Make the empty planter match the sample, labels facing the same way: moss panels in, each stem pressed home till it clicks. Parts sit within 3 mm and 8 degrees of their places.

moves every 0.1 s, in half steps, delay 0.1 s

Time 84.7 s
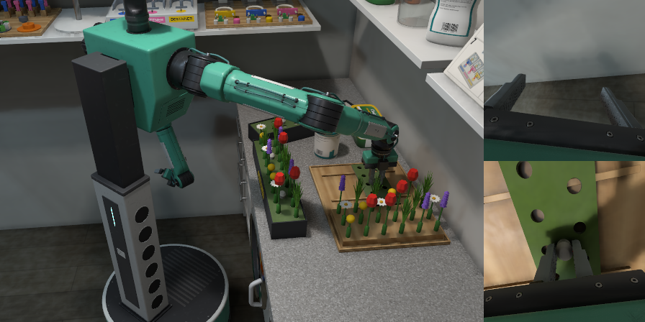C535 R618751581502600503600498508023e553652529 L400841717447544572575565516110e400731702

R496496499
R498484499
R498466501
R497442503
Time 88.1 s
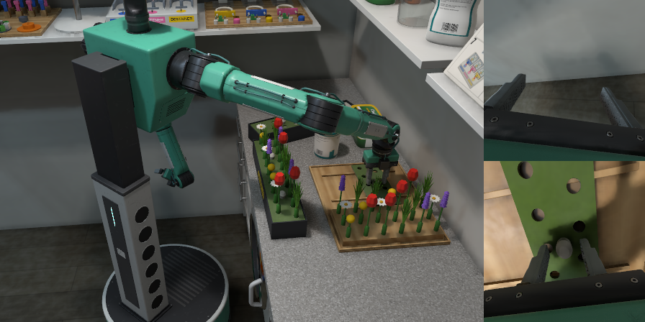C535 R618750580501600503600498509046e552652528 L400841717447544572575565516110e400731702

hold
R496496499500500500460
R498496499500500500460
R498498499500500500460
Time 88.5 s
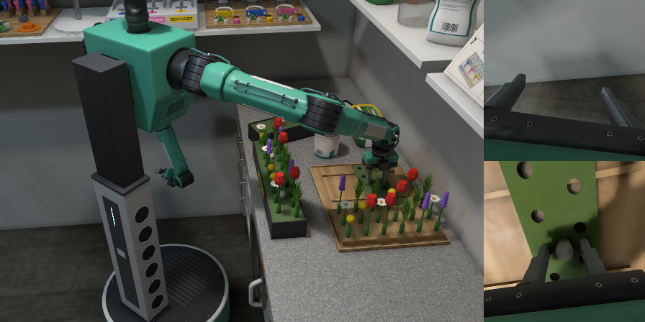C535 R618751580501600503600498509041e552652528 L400841717447544572575565516110e400731702

hold
R496496499
R498484499
R498466499
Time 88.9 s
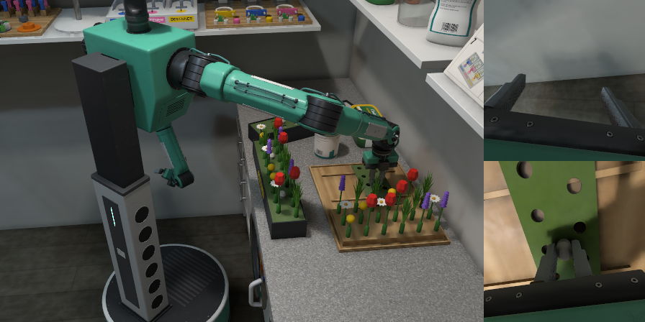C535 R618751580501600502600499509023e552652528 L400841717447544572575565516110e400731702

R497440503
R495418509
R494404519
R493402531
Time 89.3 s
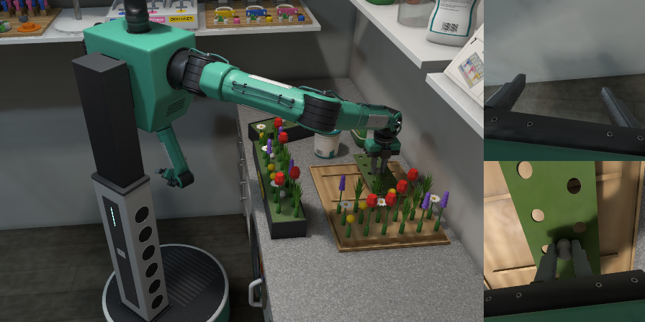C535 R618737581501600503600498509023e550649525 L400841717447544572575565516110e400731702

R494412542500506500500
R492428548500514500500
R493444554500524500500
R491454560500532500500
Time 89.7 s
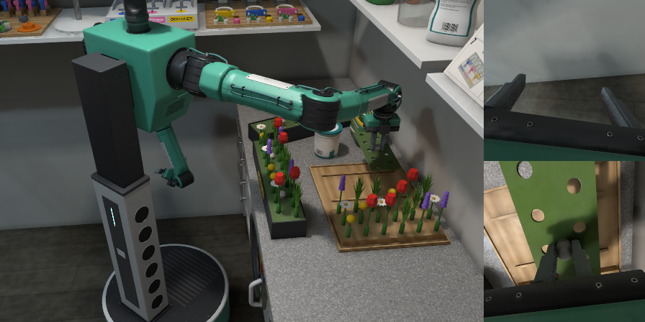C535 R617719591502600503600498502023e550647525 L400841717447544572575565516110e400731702

R489462568500536500500
R487466573499538502500
R487474580499536502500e531510553
R487480586500536500500
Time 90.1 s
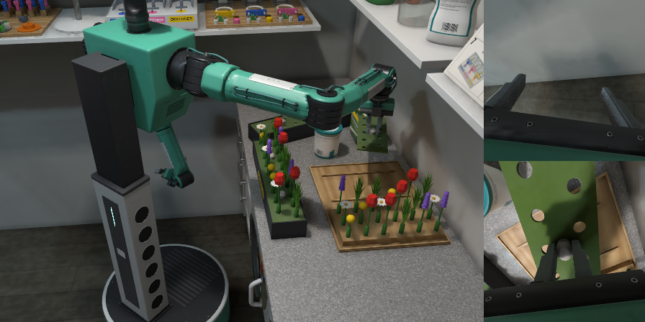C535 R615711606501600502597499474023e555650532 L400841717447544572575565516110e400731702

R486482592500536500500
R486484592500536500500
R486484590500536500500
R486484592500536500500
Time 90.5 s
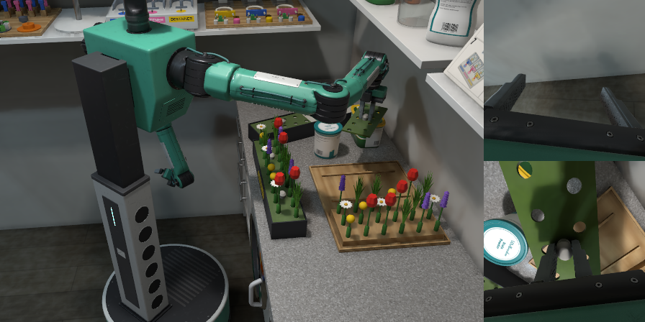C535 R613708626501600501586500448023e561652546 L400841717447544572575565515110e400731702

R485484594500536500500
R483484593501536498500
R484484591501536498500e516502582
R486486590500536500500e511500582
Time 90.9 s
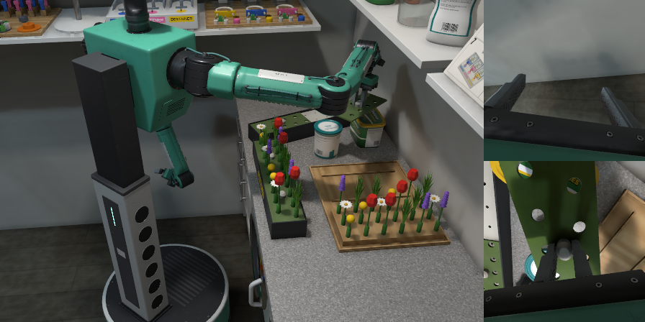C535 R610705647501600501568500426023e566655562 L400841717447544572575565516110e400731702

R486490585502538501500e510502586
R485498579500536500500
R489518559500524500500
R491536537502512499500
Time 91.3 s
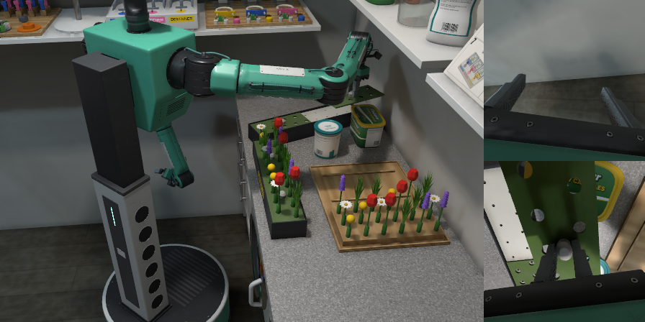C535 R608704666500600501545500411023e568655580 L400841717447544572575565516110e400731702

R495536517502506499500
R496524505
R496510501
hold
